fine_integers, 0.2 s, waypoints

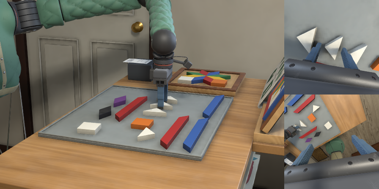R 775 -78 448, 0 0 -100, 0 -100 0, 110. L 788 281 37, 0 0 -100, 43 -90 0, 58. Camera 1659 -901 508, -60 74 -29, 77 63 0
77472,-7782,44799,31389,-3,-37,11000,78786,28119,3693,30615,6987,-32,5821

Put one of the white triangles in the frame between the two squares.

77449,-7796,44816,31403,-2,-16,11000,78731,28093,3090,30615,6984,-20,5821
